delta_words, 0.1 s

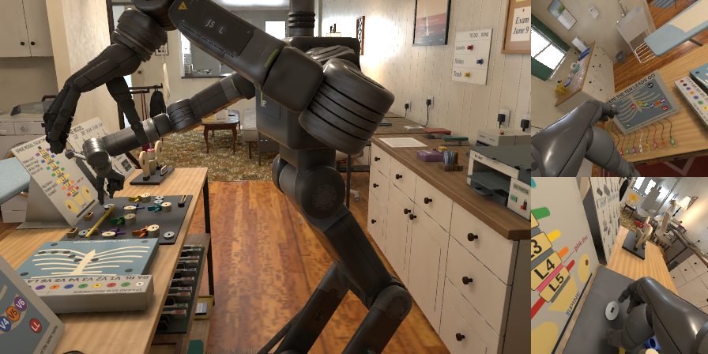R -572 485 1478, -14 99 3, 16 -1 99, 33, tips 15 13 124, 15 80 125, 6 43 71, -10 41 62, -22 40 57. L -246 120 643, 2 100 -2, 95 -1 30, 96, tips 15 12 123, 21 -106 124, 4 -106 125, -13 -107 122, -28 -104 102. Base. Camera 1297, 0 27 96, 100 2 0

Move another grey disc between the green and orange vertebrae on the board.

R right 7 up 14 near 60 ccw 5 open 1t500500500i500501500m500500503r500500502l500500501 L right 0 B500500500
